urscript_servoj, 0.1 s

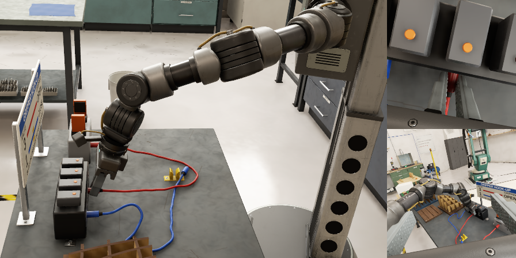R joints 114 26 -72 144 -32 -33 -44, 331 81 531, 25 97 -7, 97 -24 3, 110. L joints 92 60 -123 59 -45 7 -63, 584 666 49, 32 12 -94, 34 -94 -1, 13. Torso joints 732. Camera 208 1582 766, 14 -87 -48, -98 -20 8
servoj([1.9904, 0.4601, -1.2571, 2.5108, -0.5649, -0.5717, -0.7654]) # right
rq_move(0) # right
servoj([1.6061, 1.0449, -2.1386, 1.0376, -0.7886, 0.1269, -1.1032]) # left
rq_move(225) # left
set_torso([0.732])

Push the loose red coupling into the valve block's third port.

servoj([1.9890, 0.4594, -1.2576, 2.5090, -0.5640, -0.5709, -0.7675]) # right
servoj([1.5991, 1.0433, -2.1346, 1.0303, -0.7785, 0.1324, -1.1032]) # left
rq_move(197) # left
